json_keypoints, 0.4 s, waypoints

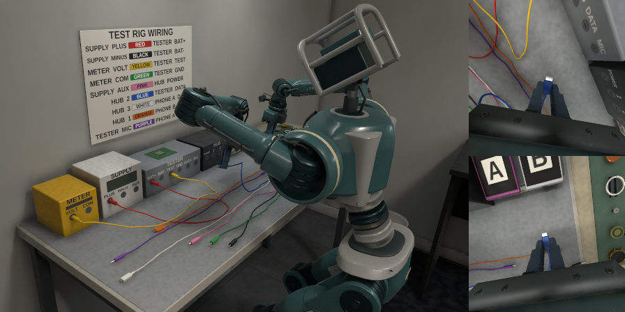R 431 -281 92, 18 1 -98, 0 -100 -1, 11. L 429 21 72, 12 12 -99, 74 -67 1, 15. Base. Camera -304 1012 611, 53 -76 -38, -81 -59 4
{"right": {"points": [409.1, -281.4, 210.4, 430.6, -265.0, 92.4, 430.7, -296.3, 92.3]}, "left": {"points": [414.7, 6.7, 190.5, 441.9, 9.4, 72.4, 416.1, 32.8, 72.1]}, "base": [0.0, 0.0, 0.000]}

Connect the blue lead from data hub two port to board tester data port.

{"right": {"points": [408.8, -283.4, 209.4, 430.3, -272.6, 91.4, 430.4, -292.6, 91.3]}, "left": {"points": [429.5, -44.5, 198.4, 453.4, -46.0, 80.4, 444.8, -27.6, 80.1]}, "base": [-0.1, -0.2, 0.000]}
